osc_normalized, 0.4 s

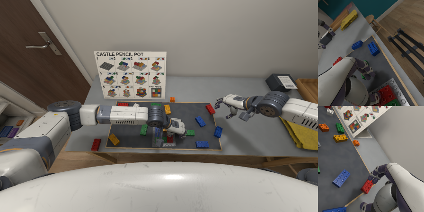R 426 -338 142, 0 0 -100, 87 49 0, 54, tips 15 12 124, 23 82 125, 6 81 125, -10 40 66, -21 39 60. L 333 -94 54, 0 0 -100, 2 100 0, 38, tips 15 -21 125, 24 -74 126, 7 -74 125, -10 -40 66, -21 -39 59. Base. Head -1 58. Camera 119 -1 696, 53 -1 -85, -2 -100 0

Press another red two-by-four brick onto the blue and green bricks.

[0.000, 0.000, 0.000, 0.000, 0.000, 0.007, -0.12, 0.000, 0.000, 0.000, 0.000, 0.000, 0.000, 0.000, 0.000, 0.000, 0.000, 0.000, 0.000, 0.000, 0.000, 0.000, 0.020, 0.046, 0.092, 0.000, 0.000, 0.048, -0.11, 0.001, 0.049, 0.000, 0.000, -0.042, 0.000, 0.000, -0.051, 0.006, 0.000, 0.000, 0.000, 0.000, 0.000, 0.000, 0.000, 0.000, 0.000, 0.000, 0.000]
